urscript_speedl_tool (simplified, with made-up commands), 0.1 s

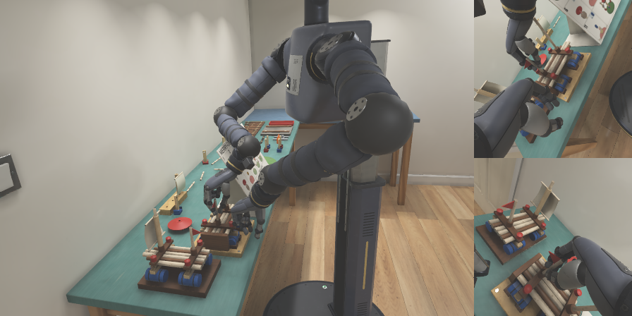R -96 486 896, -6 99 -10, -99 -7 -14, 0, tips 15 40 124, 24 56 126, 6 52 125, -10 40 64, -22 40 58. L 8 497 778, 0 100 0, 66 0 -75, 20, tips 15 -29 125, 23 -64 125, 7 -65 125, -10 -40 66, -21 -39 60. Base. Camera 620, -2 33 94, 100 7 0

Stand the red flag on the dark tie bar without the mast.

right: speedl(in_tool([0.002, -0.005, 0.027, 0.00, 0.00, 0.00]), a=5)
right: rq_move(255)
right: set_thumb([0.000, 0.000, 0.000])
right: set_index([0.000, 0.000, 0.000])
right: set_middle([0.000, 0.000, 0.000])
right: set_ring([0.000, 0.000, 0.000])
right: set_little([0.000, 0.000, 0.000])
left: speedl(in_tool([0.000, 0.000, 0.000, 0.00, 0.00, 0.00]), a=5)
left: rq_move(201)
left: set_thumb([0.000, 0.000, 0.000])
left: set_index([0.000, 0.000, 0.000])
left: set_middle([0.000, 0.000, 0.000])
left: set_ring([0.000, 0.000, 0.000])
left: set_little([0.000, 0.000, 0.000])
set_base([0.000, 0.000, 0.00])
